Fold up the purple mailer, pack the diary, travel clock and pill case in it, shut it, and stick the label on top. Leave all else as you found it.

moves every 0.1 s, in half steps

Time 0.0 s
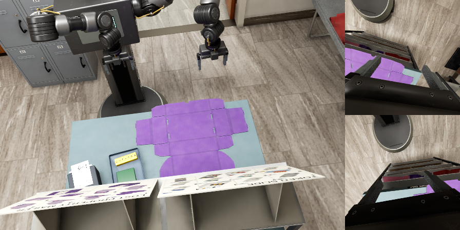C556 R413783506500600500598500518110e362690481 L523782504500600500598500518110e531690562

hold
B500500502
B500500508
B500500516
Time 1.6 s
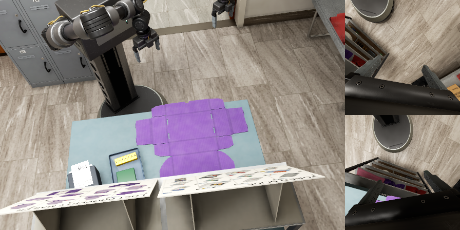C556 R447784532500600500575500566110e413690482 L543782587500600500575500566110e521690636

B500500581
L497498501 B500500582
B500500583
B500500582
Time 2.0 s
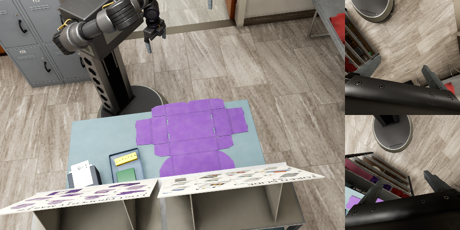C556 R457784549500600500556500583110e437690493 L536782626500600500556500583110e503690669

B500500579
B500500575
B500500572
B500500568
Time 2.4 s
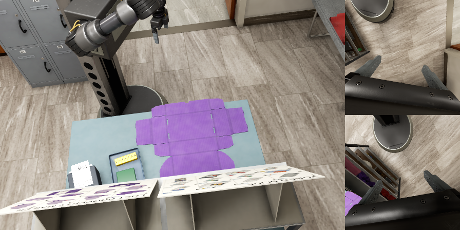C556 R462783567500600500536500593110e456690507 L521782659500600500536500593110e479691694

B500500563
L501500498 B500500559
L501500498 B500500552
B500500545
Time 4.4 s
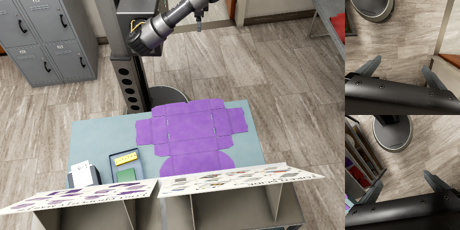C556 R516784582500600500510500599110e523690526 L548782687500600500510500599110e491690711

B550500500
B541500499
B530500499
B517500500
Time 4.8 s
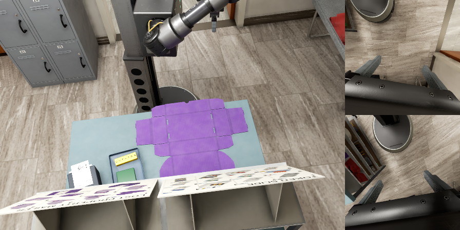C556 R532784580499600500510500599110e541690524 L565782685500600500510500599110e510690709

B506500499
B500500495
B499500487
B500500478
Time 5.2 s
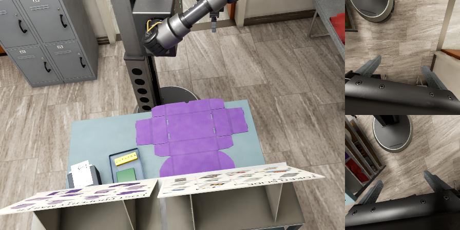C556 R531783579500600500513500599110e542690522 L567782683501600500513500599110e514690708

B500500470
L506500496 B500500462
B500500455
B500500449
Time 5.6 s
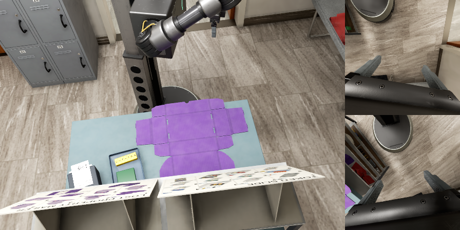C556 R532783569500600500525500597110e535690513 L581782667500600500525500597110e529690700

B500500443
R501500498 L501500498 B500500437
B500500431
B500500428
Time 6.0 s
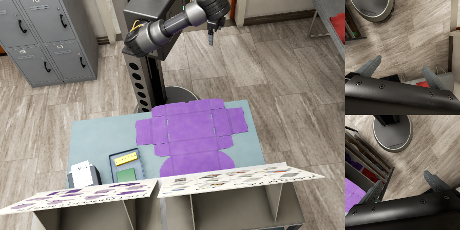C556 R530783553500600500544500590110e522690498 L597782640500600500544500590110e552690683

B500500424
B500500422
R498500499 L498500499 B500500419
B500500418
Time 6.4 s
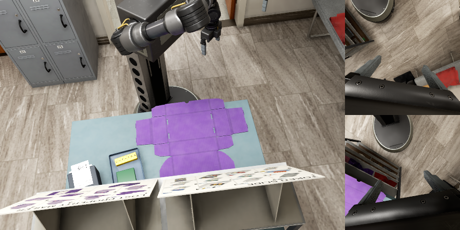C556 R523783535500600500564500577110e503690484 L609782604500600500564500577110e575690657

B500500418
B500500419
B500500419
B500500422
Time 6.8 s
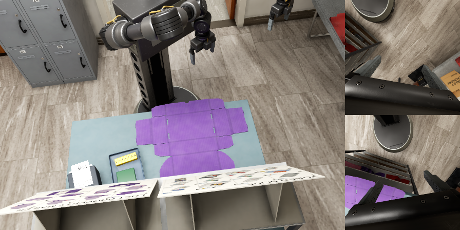C556 R511784519500600500581500559110e479690474 L611782564500600500581500559110e592690624

B500500425
B500500429
B500500433
B500500439
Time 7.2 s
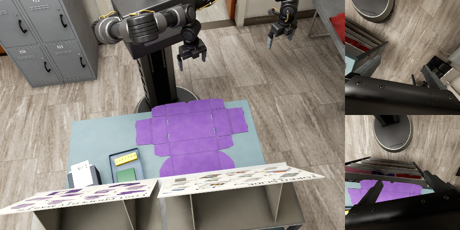C556 R499784508500600500592500540110e457690471 L606782531500600500592500540110e600690592

B500500446
B500500452
B500500459
L501500503 B500500466
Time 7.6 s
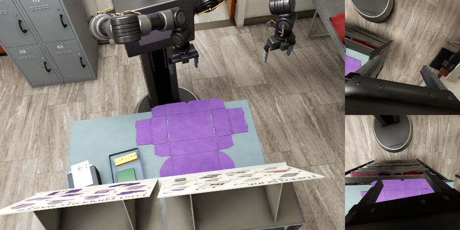C556 R489784502500600500596500527110e441690471 L598782510500600500596500527110e601690570

B500500474
R501498503 B500500482
L501500503 B500500490
R502500501
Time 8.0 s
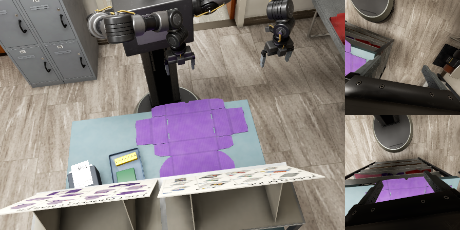C556 R486783501500600500597500522110e435690473 L595782503500600500597500522110e601690562

L501498503
hold
hold
hold
hold
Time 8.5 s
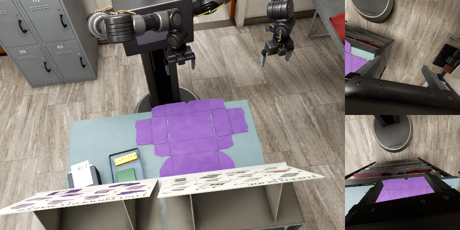C556 R486783501500600500597500522110e436690473 L596782504500600500597500523110e601690562

R500508500e500508500 L500508500e500508500
R500518500e500518500 L500518500e500518500
R500522500e500522500 L500522500e500524500
R500514500e500516500 L500514500e500516500
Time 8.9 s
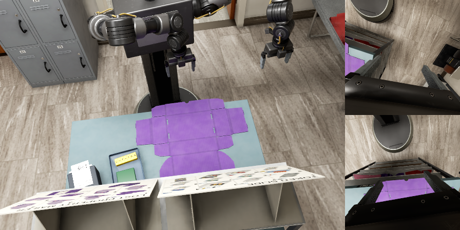C556 R486787501500600500597500522110e436693472 L596785504500600500597500523110e601693562

Re500506500
hold
hold
hold
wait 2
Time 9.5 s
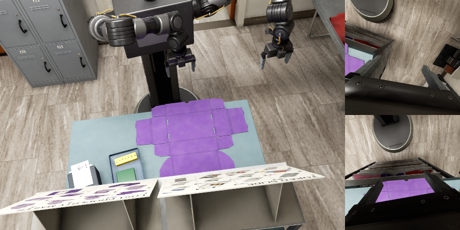C556 R486787501500600500597500522110e436694472 L596786504500600500597500523110e601694562

L499500502500502500500
L499502502499508502500
L501504503497512501500
L503506504497516501500e502502510
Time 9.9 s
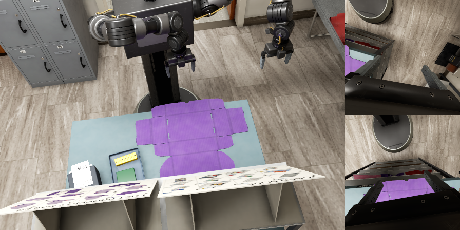C556 R486787501500600500597500522110e436694472 L596786504499600499598501518110e601695563

L502508505495520502500
L501508507495524502500e502502519
L500510509494530504500e502502519
L500512509492534503500e503504521
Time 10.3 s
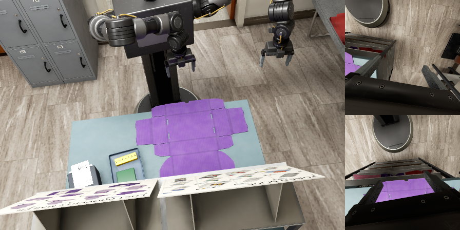C556 R486787501500600500597500522110e436694472 L596788506497600495600503499110e602695567

L500516509490538502500e506510525
L498518508490540502500e507512528
L496518509488544503500e507514528
L494518508486548502500e507514532
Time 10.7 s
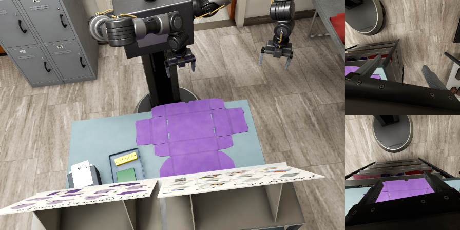C556 R486787501500600500597500522110e436694473 L596792507493599489595503468110e603698573

L491520509484552501500e509518533
L489522508482554500500e509520533
L487522505480558499500e509522533
L482524505479560499500e508524530
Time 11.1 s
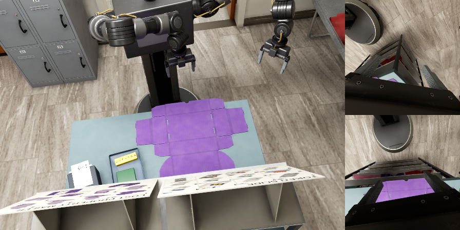C556 R486787501500600500597500522110e436694472 L594797509486597480574497433110e605702580

L477524502475560497500e507526532
L473522501471562495500e509530533
L470522499470562493500e509532528
L467522495469564492500e509532524
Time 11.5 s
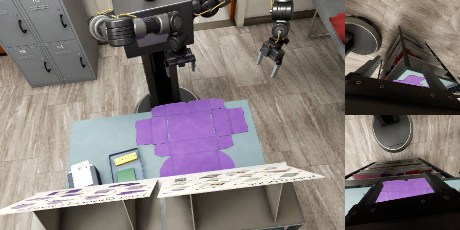C556 R486787501500600500597500522110e436694472 L588802509477592469535478409110e607708586

L461520493465564490500e508534526
L460518492461564488500e507534528
L456514490460562486500e508538521
L455512487459560485500e507538517
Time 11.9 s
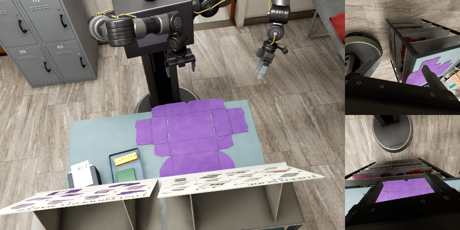C556 R486787501500600500597500522110e436694472 L579806507467585458488452413110e609716592

L451510486457558484500e507538514
L450506485456556481500e506540512
L450502483455554479500e506538510
L449500482453552478500e507538508
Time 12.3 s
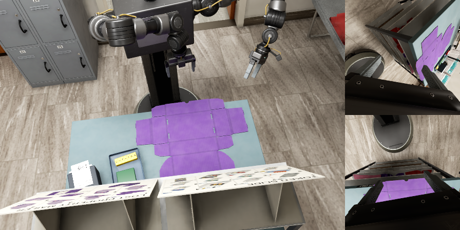C556 R486787501500600500597500522110e436694472 L569808504458574447448433447110e610725594

L450496483453548478500e505534503
L450494483453544478500e505534503
L452492484454540476500e504534500
L451488486454538476500e504534500
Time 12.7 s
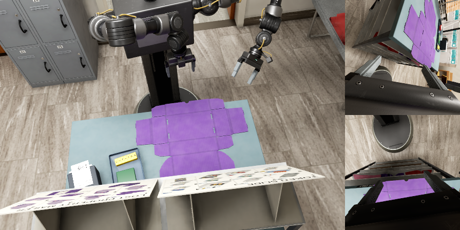C556 R486787501500600500597500522110e436694473 L558807500450562439426433493110e612733595

L456486486456534477500e504528495
L458486487458532476500e505526494
L461488488460528477500e505524494
L464486487460524477500e504522491
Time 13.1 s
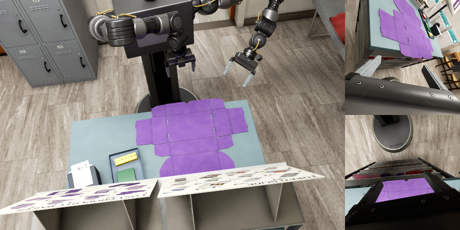C556 R486787501500600500597500522110e436694472 L549804497445551433418452531110e613739593

L468484489464522478500e505522494
L471484491467520480500
L473486492469518481500
L476490495473514483500
